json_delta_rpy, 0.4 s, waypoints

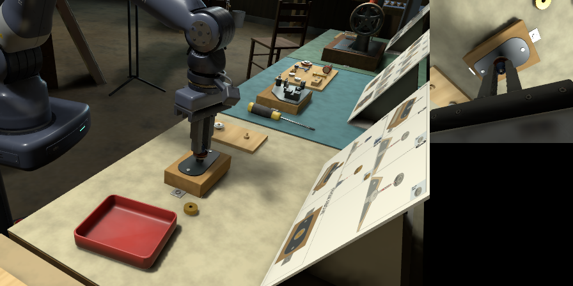R 564 -100 75, 1 0 -100, -49 -87 0, 16. Camera 702 -700 424, -16 86 -49, 97 23 9

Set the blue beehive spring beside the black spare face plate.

{"arm": {"position": {"x": 5.1, "y": 7.4, "z": 33.2}, "rotation": {"roll": 0.0, "pitch": -0.1, "yaw": 0.9}, "grip": 0.00}}
